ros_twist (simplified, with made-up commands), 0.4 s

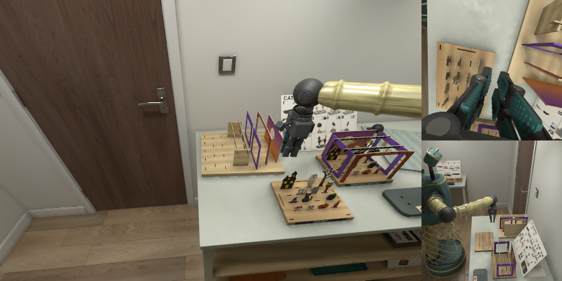R 615 -394 206, 0 0 -100, 98 -17 0, 13. Base. Camera 135 -15 672, 78 -13 -61, -16 -99 0

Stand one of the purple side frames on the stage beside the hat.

twist: {linear: {x: 0.219, y: 0.030, z: 0.052}, angular: {x: 0.01, y: 0.00, z: -1.11}}
gripper: {position: 0.013}
cmd_vel: {linear: {x: 0.000, y: 0.000}, angular: {z: -0.002}}
